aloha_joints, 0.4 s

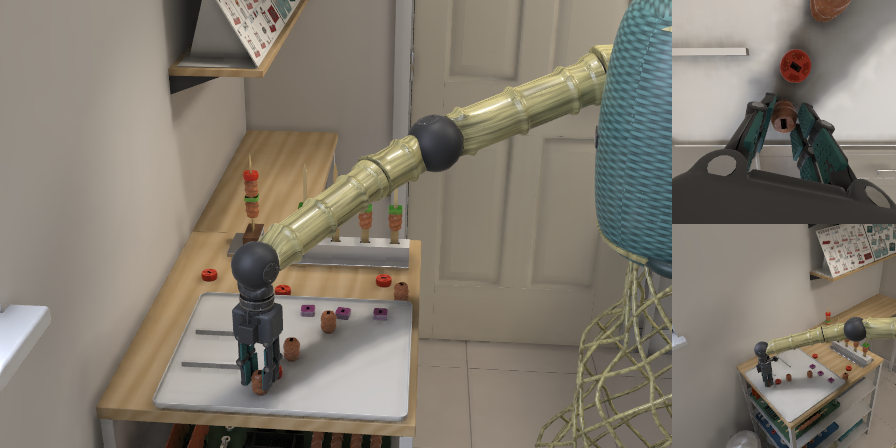R joints 71 -21 85 38 77 77 159, 777 389 48, 0 0 -100, -99 15 0, 31. Torso joints 821. Base. Camera 287 1757 1049, 22 -88 -43, -97 -24 0
[1.241, -0.365, 1.487, 0.656, 1.350, 1.345, 2.782, 0.28, 0.821, 0.000, 0.000, 0.000]

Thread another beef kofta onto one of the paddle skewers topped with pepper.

[1.266, -0.306, 1.492, 0.771, 1.355, 1.368, 2.815, 0.20, 0.821, 0.000, 0.000, 0.000]
